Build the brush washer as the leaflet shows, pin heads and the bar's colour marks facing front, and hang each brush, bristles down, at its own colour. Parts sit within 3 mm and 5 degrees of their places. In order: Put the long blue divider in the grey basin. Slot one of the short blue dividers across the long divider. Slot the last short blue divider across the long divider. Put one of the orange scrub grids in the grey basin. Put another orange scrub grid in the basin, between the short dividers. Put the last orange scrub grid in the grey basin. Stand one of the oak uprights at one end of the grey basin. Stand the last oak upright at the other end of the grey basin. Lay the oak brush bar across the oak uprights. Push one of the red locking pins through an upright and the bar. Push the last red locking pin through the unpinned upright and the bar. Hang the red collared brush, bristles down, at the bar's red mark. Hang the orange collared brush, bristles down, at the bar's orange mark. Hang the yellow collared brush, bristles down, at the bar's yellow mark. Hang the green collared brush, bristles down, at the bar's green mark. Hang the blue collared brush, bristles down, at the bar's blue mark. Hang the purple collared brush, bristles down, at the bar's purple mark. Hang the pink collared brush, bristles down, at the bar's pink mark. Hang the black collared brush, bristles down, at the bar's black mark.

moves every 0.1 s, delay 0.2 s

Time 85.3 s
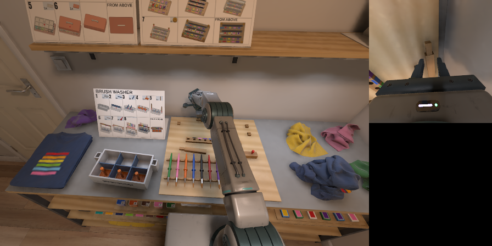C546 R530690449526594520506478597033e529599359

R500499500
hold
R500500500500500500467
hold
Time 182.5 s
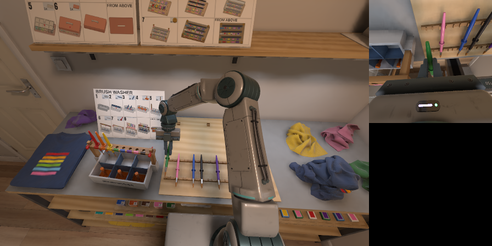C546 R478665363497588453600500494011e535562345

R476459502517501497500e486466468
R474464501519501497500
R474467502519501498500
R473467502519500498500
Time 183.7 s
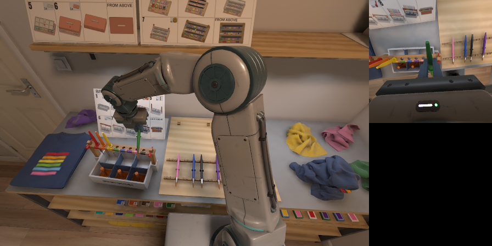C546 R449625365505597523599498490011e516533310

R474489502520501498500
R474491502520501498500
R473493502520500498500
R473494502520500498500e475509495
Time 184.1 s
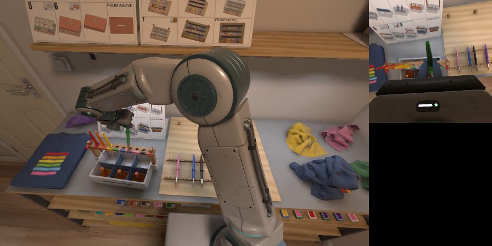C546 R439619366508587548599498488011e508532304

R473495501520500498500e473511496
R473496501520500499500e471513496
R474502500520500499500
R476508500519500499500
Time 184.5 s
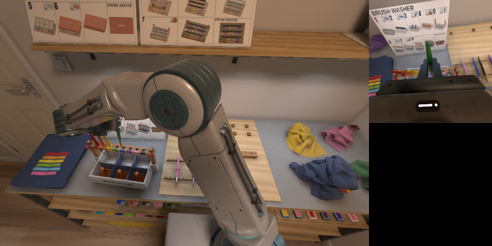C546 R429617366510573567599499487011e497536302

R483516500513500499500
R491520500507500499500
R498515500
hold
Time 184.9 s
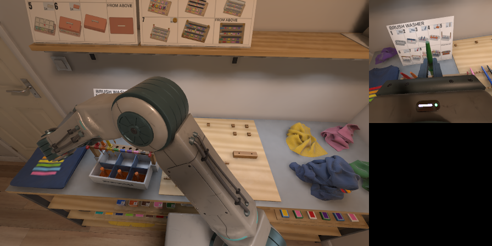C546 R419619366511552585599501486011e485542300

hold
hold
hold
R501508500
R501517500500501501500
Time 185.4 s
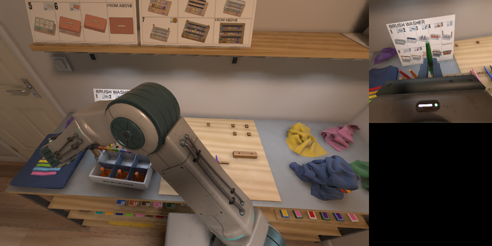C546 R418623366512550586599501486011e483545301

R501525500
R500528500
R500530500
R500531500
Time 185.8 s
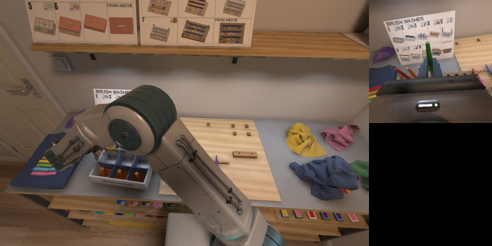C546 R418628366512550586599501485011e480547302

R500531500
R500529500
R501524500
R500517500
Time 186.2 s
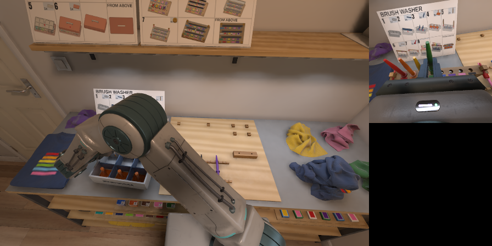C546 R418641366512550586599501485011e476553304

R500509500
hold
hold
hold
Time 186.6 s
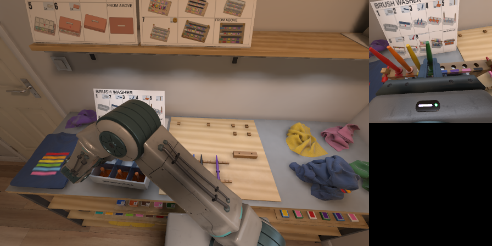C546 R418649366512550586599501485011e473557305

hold
R501500500500500500515
hold
hold
hold
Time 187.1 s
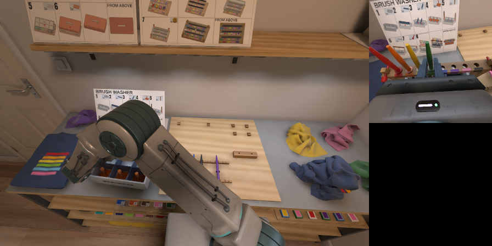C546 R418649367512550586599501485026e473557305

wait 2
R499487490
R500475480498500500500
R510469476493499500500
R524475481488500501500
R536485492483500501500
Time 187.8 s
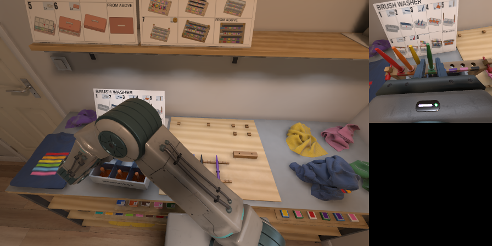C546 R418645363512551585599501486026e474554303

R542495499480500502500e547471509
R545501504478500502500
R546503505478500501500
R545503504478500501500
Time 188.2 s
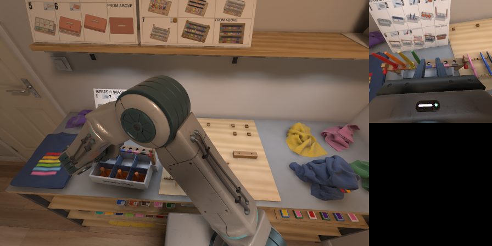C546 R430637358510567573599500487026e490541303

R544505503478500502500
R545508503479500502500
R545510503479499502500
R544513503479499502500
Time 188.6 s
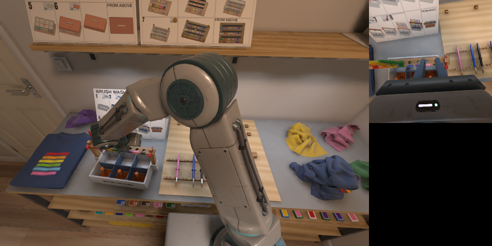C546 R448639360508586550599498487026e507533306

R544516503478499502500
R544519503478499502500e536509527
R544522503478499502500e537513531
R544525503479499503500e536518533
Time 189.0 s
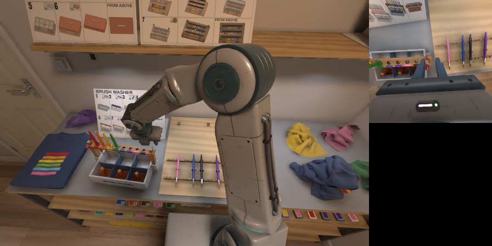C546 R463643361506596528599497489026e521532311

R544527502479499503500e536522534
R544529502479499502500e536528535
R544531502479499502500e535533536
R544533502479499502500
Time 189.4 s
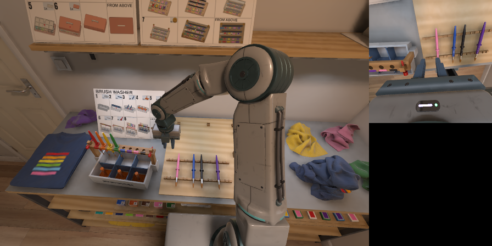C546 R480652362502600498600498491026e535538323

R543533503479500503500
R541537503480500503500
R537540503483499502503
R524537501489499501500
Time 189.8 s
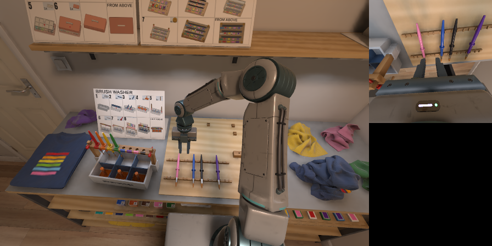C546 R500666363498594466600499493026e549552337

R511530500495500500500
R503517499
hold
hold
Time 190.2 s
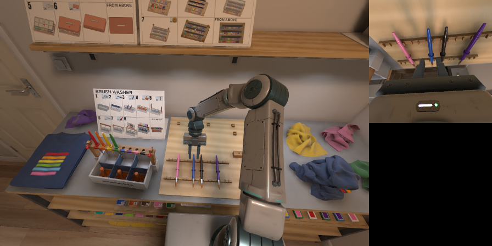C546 R510680364496587450600501494029e555568346

hold
hold
R500510498e503508504
R500519495
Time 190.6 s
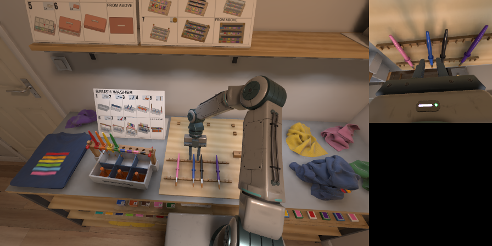C546 R511682364497587451600500493029e555568347

R500523494499500500500
R499521495
R499518495
R500515496
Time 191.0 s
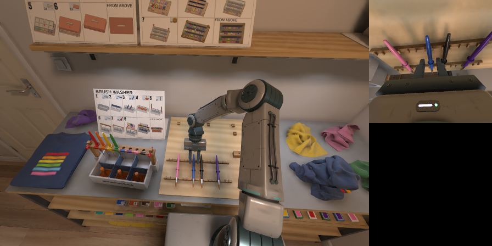C546 R511689362497586450600500493029e556573349

R501509498
R500504499
hold
hold
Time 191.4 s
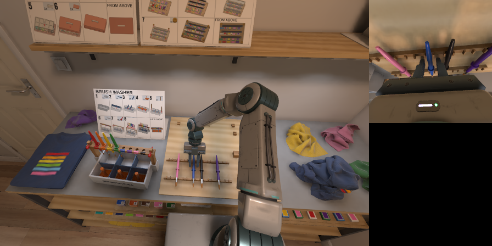C546 R510694361497586450600500494029e555576351

R500499500500500500471
hold
hold
hold
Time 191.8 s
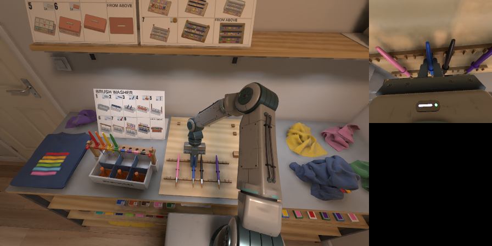C546 R510694361497587450600500494011e555576351

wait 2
R500485500
R499470499501500500500
R493459497505500500500
R487459493509500499500e495459477
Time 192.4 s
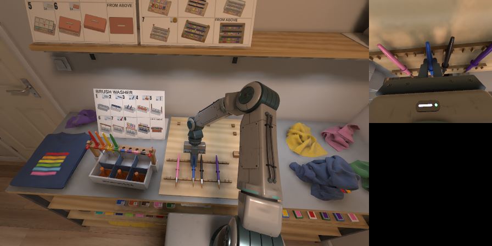C546 R510690361497587450600500493011e555575350

R478463490513500498500
R474469488517501497500
R471475487519501498500
R471477488519501498500
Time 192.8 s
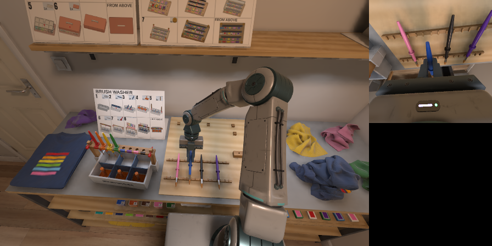C546 R506676359498592460600500493011e553559342

R471478488519500498500
R470477489519500498500
R468477489520501498500
R468476491520501498500
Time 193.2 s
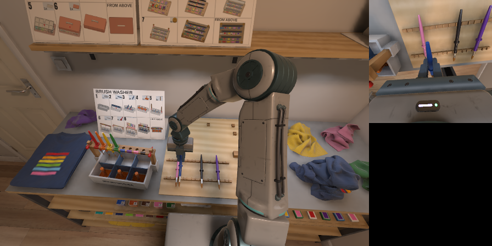C546 R493666353501599489600498492011e540542328

R466476493520501498500
R465476495519501498500
R463476497520501498500e471490468
R463475499520501497500
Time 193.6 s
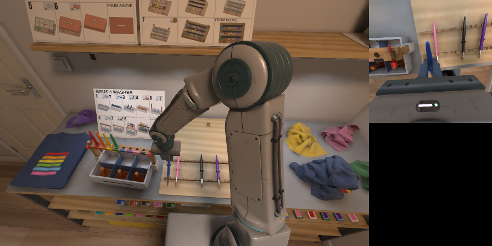C546 R481658350503599513600498490011e525531311

R461475500520501498500
R459474502520501498500
R458475504520500498500
R457474506520500498500
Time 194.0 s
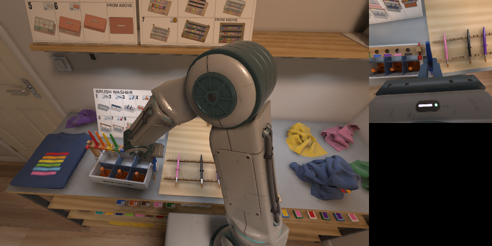C546 R466648349507592539599498488011e514528300

R456474506520501499500
R455473507520501499500
R454473508520500499500
R455474510520500498500
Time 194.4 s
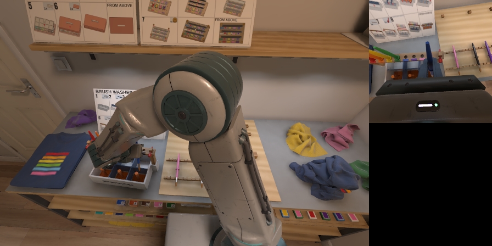C546 R449638351509578562599498487011e504530296

R459475518519500498500
R465478526517500499500
R480485530511500500500
R494493526505500500500
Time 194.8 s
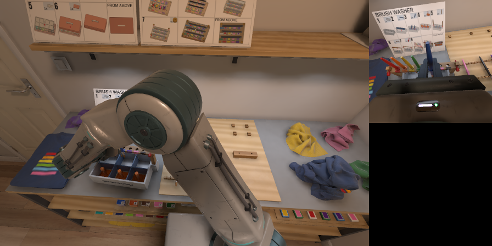C546 R430626357512556582599500486011e491536296

R502498517
hold
hold
hold
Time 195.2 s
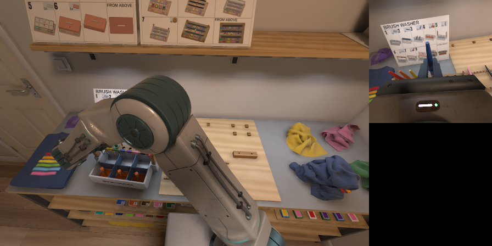C546 R426623365512550586599501486011e487540298

hold
R500508500
R500517500499500500500
R500525500
R501528501
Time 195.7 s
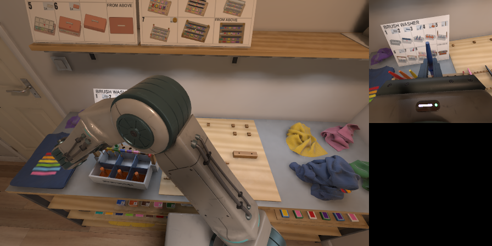C546 R426624365512550586599501486011e487540298

R501530500
R500531500
R500531500e487516510
R500529500e488516510
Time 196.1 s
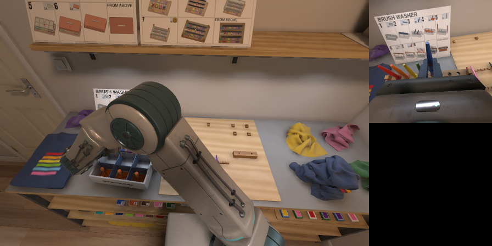C546 R426635365512551585599501486011e482545301

R501524500
R500518500
R500509499
hold
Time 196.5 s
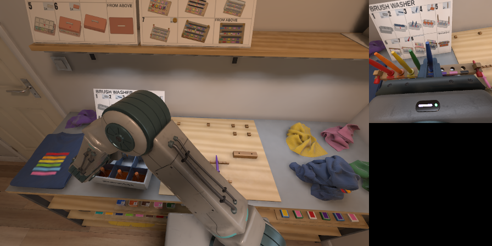C546 R426645365512551585599501486011e477551304

R500500500
hold
hold
R501500500500500500515
hold
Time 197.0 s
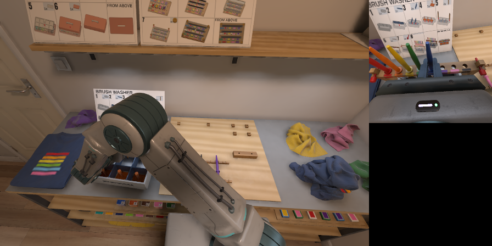C546 R426649365512551585599501486011e476553305

hold
R500499500
hold
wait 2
R499492487
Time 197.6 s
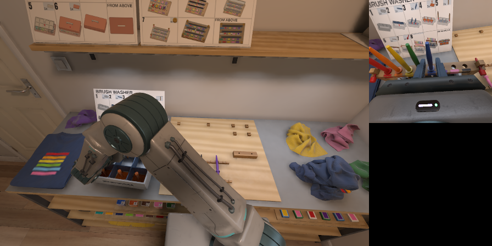C546 R426649365512551585599501486026e476553305

R502485475498500500500
R519483474491500501500
R539488485485500501500
R553494497480500501500
R556498502479500501500
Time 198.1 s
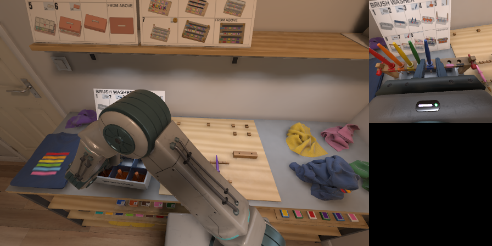C546 R429645358511555583599500486026e481547302

R556499503478500502500
R556500503478500502500
R556501503479500502500
R555503504479499502500
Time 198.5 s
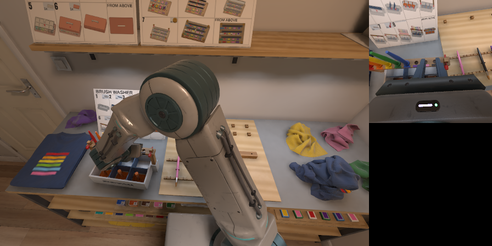C546 R449643358510575565599499487026e500534301

R554506503479499502500
R555508503478500502500
R555512502478500502500e540500515
R555514503479499502500e540504520
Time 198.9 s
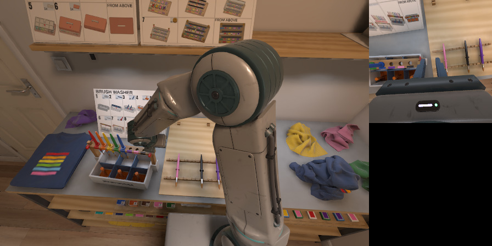C546 R471644359507591541599498489026e518527301

R556518502479499502500e540509525
R555520502479499502500
R554523502479499502500
R553524502479499502503
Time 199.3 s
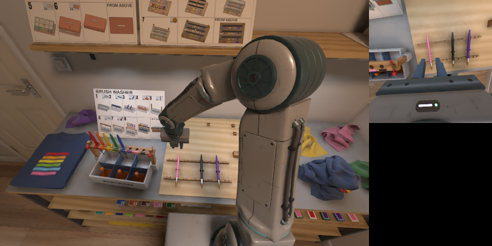C546 R490648360504598517599497490026e534528307

R553526502479499502500
R552527502480499503500
R552528502481499503500
R551529502481499502500e537539531
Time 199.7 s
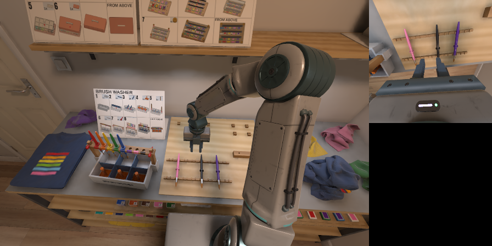C546 R514659361501599485600498492029e549537320

R547533502482499502500
R542536502484499502500
R528534501490499501500
R514528501495500500500
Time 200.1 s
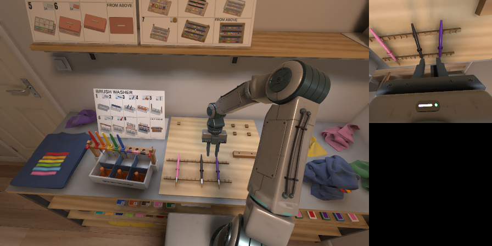C546 R534670362497591459600500493029e564552333

R503516500
hold
hold
R500500500
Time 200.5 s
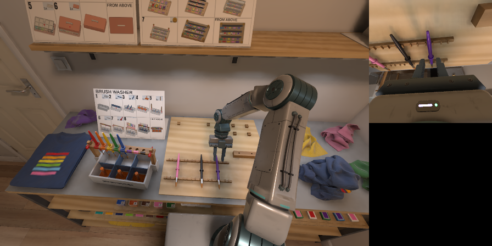C546 R542682362496587450600501494029e569563340

hold
R500505499
R499514496
R499521494
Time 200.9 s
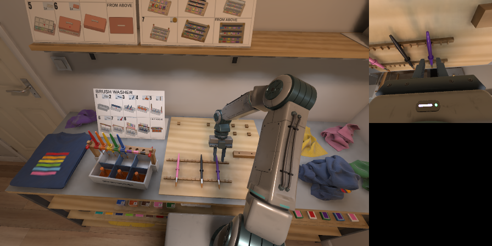C546 R542682362496587450600501494029e568563340

R499522495
R500519495
R500517496
R500512496
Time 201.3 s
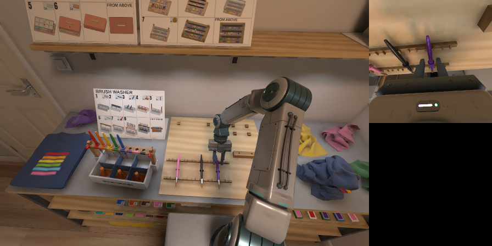C546 R542688361496587451600501494029e568567342

R500506498
hold
R500500500
R500500500500500500471
